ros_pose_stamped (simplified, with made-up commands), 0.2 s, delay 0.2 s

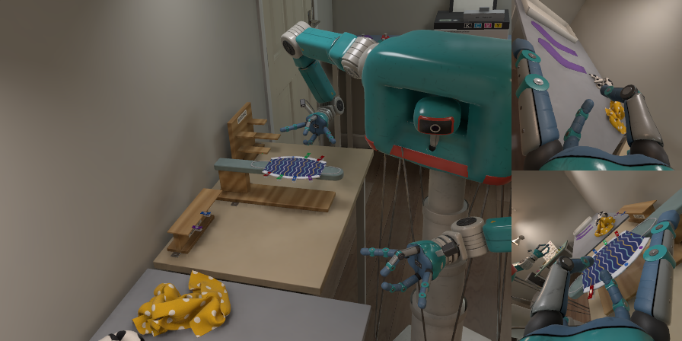R 41 -488 188, 96 25 -10, -7 -11 -99, 17, tips 0 -15 123, 94 0 111, 0 15 123, -95 0 110. L 535 159 246, 94 -34 -9, 8 -4 100, 18, tips 0 16 123, 95 0 110, 0 -16 123, -96 0 109. Base. Camera 1278 649 988, -58 -66 -48, -71 70 -10
right_pose: {position: {x: 0.0406, y: -0.4885, z: 0.1877}, orientation: {x: -0.606, y: 0.427, z: -0.431, w: 0.514}}
right_gripper: {position: 0.0171}
right_thumb: {thumb_x: 0.0000, thumb_y: -0.0152, thumb_z: 0.1229}
right_index: {index_x: 0.0935, index_y: 0.0000, index_z: 0.1109}
right_middle: {middle_x: 0.0000, middle_y: 0.0153, middle_z: 0.1230}
right_ring: {ring_x: -0.0950, ring_y: 0.0000, ring_z: 0.1097}
left_pose: {position: {x: 0.5345, y: 0.1591, z: 0.2457}, orientation: {x: 0.607, y: 0.421, z: 0.390, w: 0.550}}
left_gripper: {position: 0.0183}
left_thumb: {thumb_x: 0.0000, thumb_y: 0.0161, thumb_z: 0.1229}
left_index: {index_x: 0.0945, index_y: 0.0000, index_z: 0.1101}
left_middle: {middle_x: 0.0000, middle_y: -0.0156, middle_z: 0.1231}
left_ring: {ring_x: -0.0961, ring_y: 0.0000, ring_z: 0.1085}
base: {forward: 0.0000, left: 0.0000, turn_left: 0.000}

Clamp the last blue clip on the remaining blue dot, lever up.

right_pose: {position: {x: 0.1555, y: -0.4954, z: 0.2065}, orientation: {x: -0.545, y: 0.512, z: -0.497, w: 0.441}}
right_gripper: {position: 0.0179}
right_thumb: {thumb_x: 0.0000, thumb_y: -0.0157, thumb_z: 0.1233}
right_index: {index_x: 0.0950, index_y: 0.0000, index_z: 0.1094}
right_middle: {middle_x: 0.0000, middle_y: 0.0158, middle_z: 0.1236}
right_ring: {ring_x: -0.0970, ring_y: 0.0000, ring_z: 0.1077}
left_pose: {position: {x: 0.5347, y: 0.1590, z: 0.2455}, orientation: {x: 0.607, y: 0.421, z: 0.390, w: 0.550}}
left_gripper: {position: 0.0184}
left_index: {index_x: 0.0967, index_y: 0.0000, index_z: 0.1079}
left_middle: {middle_x: 0.0000, middle_y: -0.0159, middle_z: 0.1227}
left_ring: {ring_x: -0.0962, ring_y: 0.0000, ring_z: 0.1084}
base: {forward: -0.0001, left: 0.0000, turn_left: 0.000}
